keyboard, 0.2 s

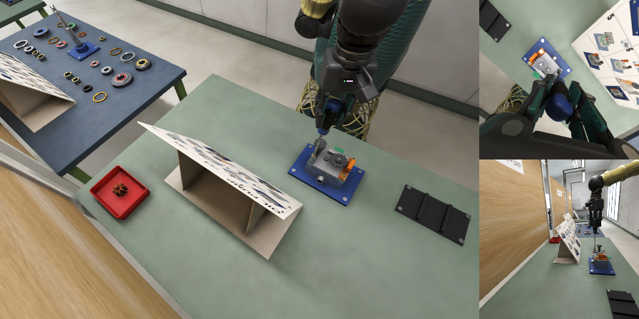R 171 398 352, 0 100 0, -100 0 10, 30. Base. Camera 674, -7 85 52, 100 8 0

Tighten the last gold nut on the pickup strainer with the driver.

> x30
